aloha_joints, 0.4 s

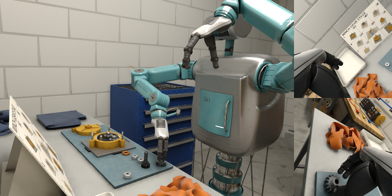R joints 90 22 -102 106 56 -46 37, 446 41 856, 0 0 -100, 50 87 0, 29, tips 15 25 124, 22 69 126, 4 69 126. L joints 113 48 -55 116 84 -112 62, 446 220 1212, 0 0 -100, -100 0 0, 96, tips 15 12 123, 21 -106 124, 4 -106 125. Torso joints 270. Base. Camera 903 709 1226, -49 -85 -18, -87 49 4
[1.979, 0.844, -0.967, 2.022, 1.458, -1.949, 1.077, 1.00, 0.015, 0.012, 0.123, 0.021, -0.106, 0.124, 0.004, -0.106, 0.125, 1.570, 0.378, -1.781, 1.846, 0.974, -0.796, 0.643, 0.30, 0.015, 0.025, 0.124, 0.022, 0.069, 0.126, 0.004, 0.069, 0.126, 0.270, 0.000, 0.000, 0.000]

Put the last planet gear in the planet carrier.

[1.979, 0.844, -0.967, 2.022, 1.458, -1.949, 1.078, 1.00, 0.015, 0.012, 0.123, 0.021, -0.106, 0.124, 0.004, -0.106, 0.125, 1.544, 0.373, -1.789, 1.822, 0.957, -0.778, 0.635, 0.30, 0.015, 0.025, 0.124, 0.021, 0.069, 0.126, 0.004, 0.069, 0.126, 0.270, 0.000, 0.000, 0.000]
